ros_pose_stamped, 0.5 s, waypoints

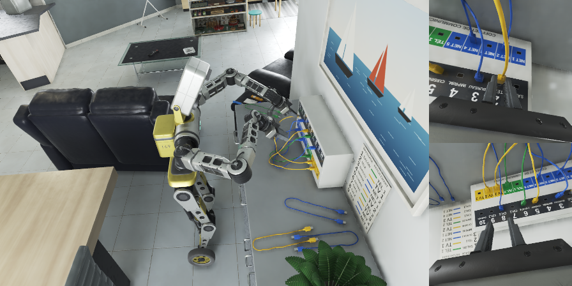R 538 -117 1201, 78 0 -63, 0 100 0, 30. L 657 159 1116, 71 0 -71, 1 100 0, 15. Base. Camera 261 -1130 2114, -5 74 -67, 99 -2 -10
right_pose: {position: {x: 0.5384, y: -0.1168, z: 1.2012}, orientation: {x: 0.000, y: 0.903, z: 0.000, w: 0.430}}
right_gripper: {position: 0.0297}
left_pose: {position: {x: 0.6566, y: 0.1593, z: 1.1162}, orientation: {x: 0.003, y: 0.924, z: 0.000, w: 0.383}}
left_gripper: {position: 0.0147}
base: {forward: 0.0000, left: 0.0000, turn_left: 0.000}

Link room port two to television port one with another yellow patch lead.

right_pose: {position: {x: 0.5384, y: -0.1165, z: 1.2013}, orientation: {x: 0.000, y: 0.903, z: 0.000, w: 0.430}}
left_pose: {position: {x: 0.6718, y: 0.1597, z: 1.1166}, orientation: {x: 0.003, y: 0.923, z: 0.000, w: 0.384}}
left_gripper: {position: 0.0000}
